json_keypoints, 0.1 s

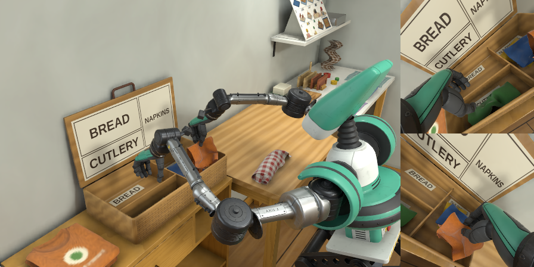R 637 81 980, -6 1 -100, 100 0 -6, 0, tips 16 38 124, 19 53 126, 2 49 126, -13 47 122, -28 49 109. L 632 348 972, -1 -1 -100, -99 12 1, 42, tips 15 -18 125, 21 -75 125, 4 -75 126, -12 -76 122, -28 -78 109. Base. Camera -155 1133 1712, 53 -71 -46, -80 -60 0
{"right": {"points": [643.9, 80.0, 1099.8, 626.9, 80.8, 980.6, 646.8, 80.7, 979.4], "thumb": [15.6, 37.9, 124.2], "index": [19.1, 53.1, 125.9], "middle": [1.8, 48.9, 126.0], "ring": [-12.6, 47.4, 121.9], "little": [-27.6, 48.8, 109.2]}, "left": {"points": [633.5, 348.2, 1092.4, 601.3, 351.1, 972.8, 662.8, 343.9, 972.0], "thumb": [14.7, -18.1, 124.7], "index": [21.0, -75.1, 125.2], "middle": [4.1, -75.0, 125.6], "ring": [-12.3, -75.6, 121.7], "little": [-27.8, -77.9, 109.0]}, "base": [0.0, 0.0, 0.000]}

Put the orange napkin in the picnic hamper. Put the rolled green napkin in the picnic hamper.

{"right": {"points": [644.5, 80.4, 1088.5, 626.6, 81.3, 969.4, 646.6, 81.2, 968.1], "thumb": [17.6, 62.1, 113.9], "index": [20.1, 38.4, 119.8], "middle": [4.4, 40.1, 121.3], "ring": [-12.6, 47.7, 121.8], "little": [-27.5, 49.6, 109.2]}, "left": {"points": [635.0, 350.4, 1110.4, 603.6, 353.7, 990.5, 665.4, 345.0, 990.3], "thumb": [14.9, -17.8, 124.7], "index": [21.0, -75.7, 125.5], "ring": [-12.6, -75.7, 121.9], "little": [-27.7, -77.9, 109.0]}, "base": [-0.1, 0.0, 0.000]}
